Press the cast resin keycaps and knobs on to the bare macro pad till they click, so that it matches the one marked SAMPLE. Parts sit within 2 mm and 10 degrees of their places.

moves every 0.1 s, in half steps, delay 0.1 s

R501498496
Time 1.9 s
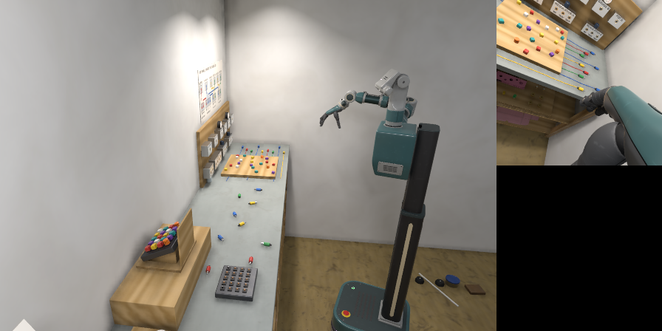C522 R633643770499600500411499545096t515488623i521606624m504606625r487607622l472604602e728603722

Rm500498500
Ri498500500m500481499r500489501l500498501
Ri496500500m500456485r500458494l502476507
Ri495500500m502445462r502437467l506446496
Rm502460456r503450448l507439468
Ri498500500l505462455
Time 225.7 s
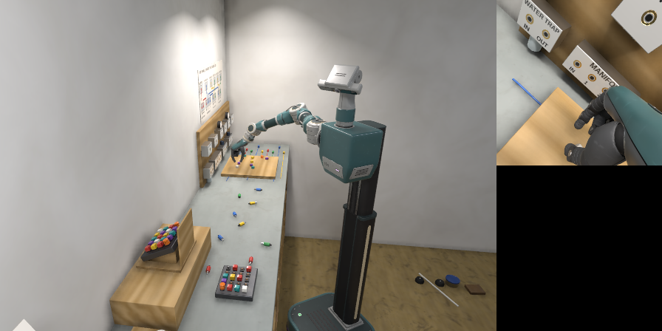C522 R484690739500600500400500503012t515527624i515566626m507543574r490541565l478539559e573607701

R501512512
hold
hold
hold
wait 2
R502496493
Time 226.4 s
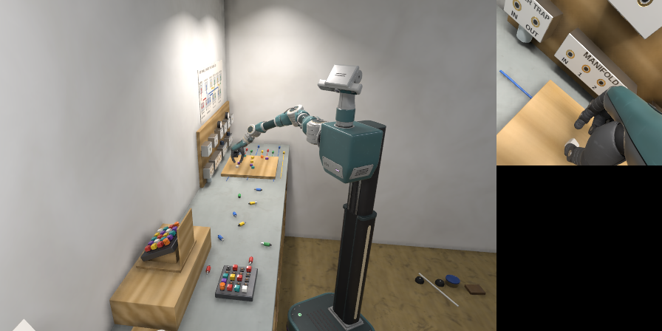C522 R484692742500600501400499506012t515527624i515566626m507543574r490541565l478539559e570610701

hold
hold
hold
B500499500
B497495500
B491487500
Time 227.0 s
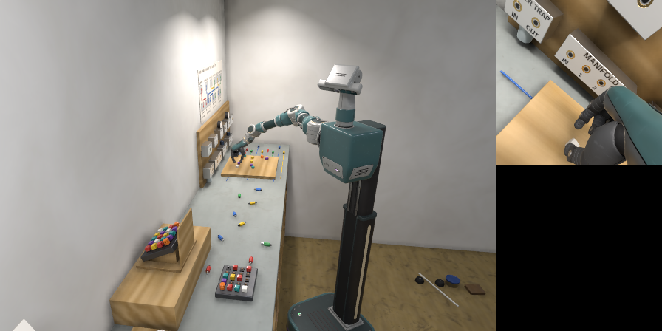C522 R484692742500600501400500506012t515527624i515566626m507543574r490541565l478539559e570609701

B485478500
B480469500
B476464500
B475462500
B476464500
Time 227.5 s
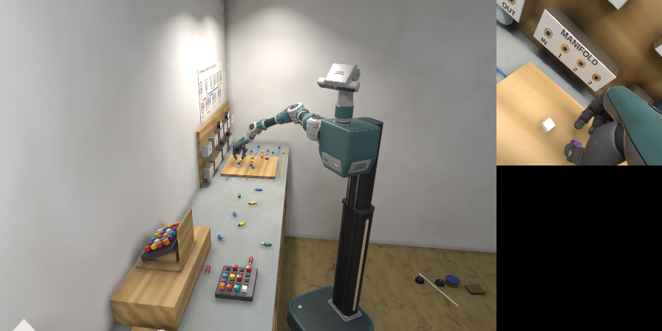C522 R486692759500600501400500506012t515527624i515566626m507543574r490541565l478539559e572610715

B478467500
B482473500
B488481500
B494491500
hold
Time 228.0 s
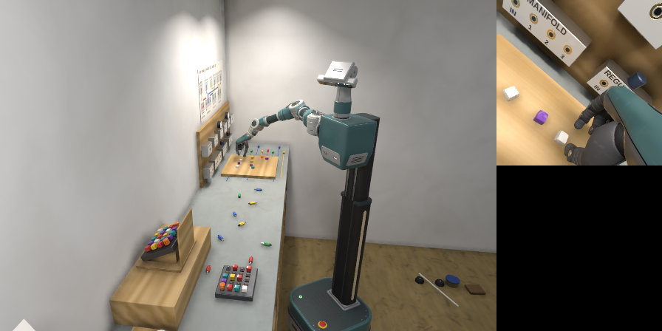C522 R490692776499600500400499506012t515527624i515566626m507543574r490541565l478539559e576609734

hold
hold
hold
hold
hold
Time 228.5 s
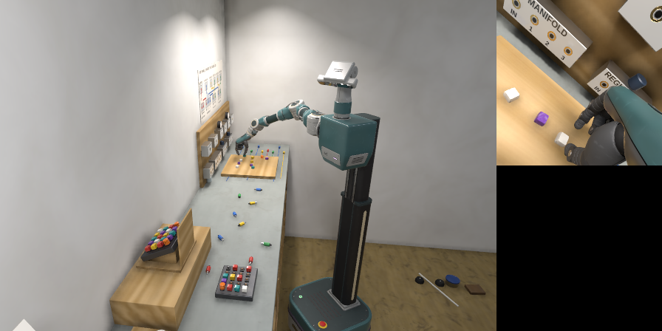C522 R490692775500600501400499506012t515527624i515566626m507543574r490541565l478539559e576609734

hold
hold
R496526495501506504500t500497500i500503500
R495552495500510508500
R495548495
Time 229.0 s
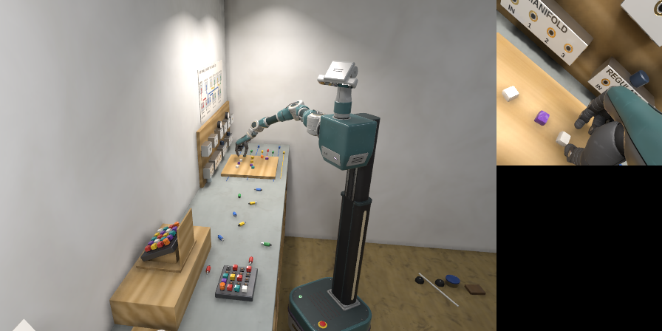C522 R489696775498600501400498508014t515526624i515567626m507543574r490541565l478539559e576610734

R499528496
R501514496e493522496
R503508495e495520497
R503504497e497516497
hold
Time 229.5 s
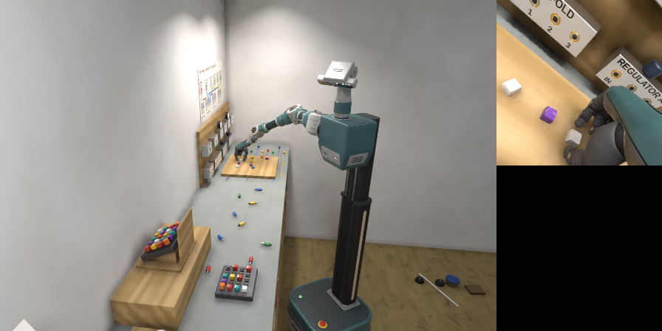C522 R488703775496600501401496510016t515524624i515568626m507543574r490541565l478539559e574616734

hold
Rt499500500
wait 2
R503496495
R503494495
hold
R501494496
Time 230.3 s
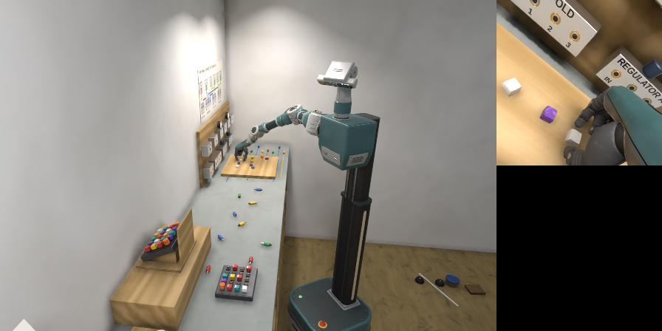C522 R488703775496600501401496510016t515524624i515568626m507543574r490541565l478539559e574616734

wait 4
R503496495
hold
R503496495
hold
hold
Rt500503500i500497500
Rt500505500i500495500
Ri500494500
